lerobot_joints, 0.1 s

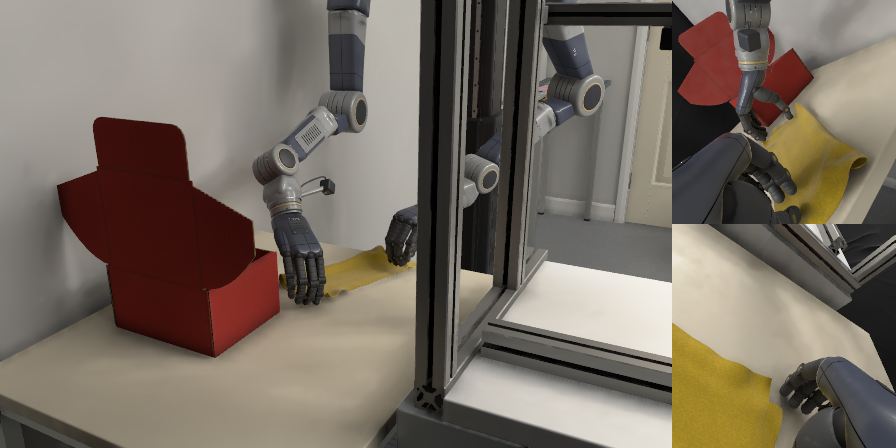R joints -10 19 6 58 31 -54 -73, 518 -79 15, 11 -7 -99, 49 87 -1, 63, tips 16 7 124, 21 88 125, 4 82 125, -12 82 122, -28 85 109. L joints -14 -28 -14 86 3 0 -10, 314 18 20, 33 -18 -93, -81 46 -37, 10, tips 15 -35 124, 21 -59 125, 4 -59 125, -13 -60 122, -28 -62 109. Torso joints 742. Base. Camera 1452 559 549, -81 -49 -34, -51 86 -3
{"right_j1.pos": -9.6, "right_j2.pos": 18.9, "right_j3.pos": 5.6, "right_j4.pos": 58.0, "right_j5.pos": 30.9, "right_j6.pos": -54.0, "right_j7.pos": -72.7, "right_grip.pos": 66, "right_thumb_x.pos": 16.0, "right_thumb_y.pos": 6.7, "right_thumb_z.pos": 123.9, "right_index_x.pos": 21.1, "right_index_y.pos": 87.9, "right_index_z.pos": 125.2, "right_middle_x.pos": 3.9, "right_middle_y.pos": 82.1, "right_middle_z.pos": 125.3, "right_ring_x.pos": -12.4, "right_ring_y.pos": 82.5, "right_ring_z.pos": 121.8, "right_little_x.pos": -27.8, "right_little_y.pos": 84.7, "right_little_z.pos": 109.5, "left_j1.pos": -13.6, "left_j2.pos": -27.9, "left_j3.pos": -13.8, "left_j4.pos": 86.1, "left_j5.pos": 2.7, "left_j6.pos": -0.1, "left_j7.pos": -10.2, "left_grip.pos": 10, "left_thumb_x.pos": 14.9, "left_thumb_y.pos": -34.5, "left_thumb_z.pos": 124.1, "left_index_x.pos": 21.2, "left_index_y.pos": -59.0, "left_index_z.pos": 125.4, "left_middle_x.pos": 4.0, "left_middle_y.pos": -59.2, "left_middle_z.pos": 125.2, "left_ring_x.pos": -12.5, "left_ring_y.pos": -59.8, "left_ring_z.pos": 121.8, "left_little_x.pos": -27.6, "left_little_y.pos": -61.7, "left_little_z.pos": 109.3, "t1.pos": 742.4, "forward.pos": 0.0, "left.pos": 0.0, "turn_left.pos": 0.0}

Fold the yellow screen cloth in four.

{"right_j1.pos": -8.7, "right_j2.pos": 19.9, "right_j3.pos": 5.6, "right_j4.pos": 56.4, "right_j5.pos": 31.8, "right_j6.pos": -55.5, "right_j7.pos": -75.5, "right_grip.pos": 78, "right_thumb_x.pos": 15.0, "right_thumb_y.pos": -0.3, "right_thumb_z.pos": 123.9, "right_index_x.pos": 21.1, "right_index_y.pos": 93.9, "right_index_z.pos": 125.2, "right_middle_x.pos": 3.9, "right_middle_y.pos": 87.1, "right_middle_z.pos": 125.3, "right_ring_x.pos": -12.4, "right_ring_y.pos": 87.5, "right_ring_z.pos": 121.8, "right_little_x.pos": -27.8, "right_little_y.pos": 88.7, "right_little_z.pos": 109.5, "left_j1.pos": -13.7, "left_j2.pos": -27.8, "left_j3.pos": -13.6, "left_j4.pos": 85.6, "left_j5.pos": 2.7, "left_j6.pos": 0.0, "left_j7.pos": -10.2, "left_grip.pos": 18, "left_thumb_x.pos": 14.1, "left_thumb_y.pos": -26.8, "left_thumb_z.pos": 125.6, "left_index_x.pos": 21.1, "left_index_y.pos": -59.4, "left_index_z.pos": 125.4, "left_middle_x.pos": 4.1, "left_middle_y.pos": -58.6, "left_middle_z.pos": 125.1, "left_ring_x.pos": -12.6, "left_ring_y.pos": -59.8, "left_ring_z.pos": 121.8, "left_little_x.pos": -27.6, "left_little_y.pos": -61.7, "left_little_z.pos": 109.3, "t1.pos": 742.0, "forward.pos": -0.2, "left.pos": 0.0, "turn_left.pos": 0.0}
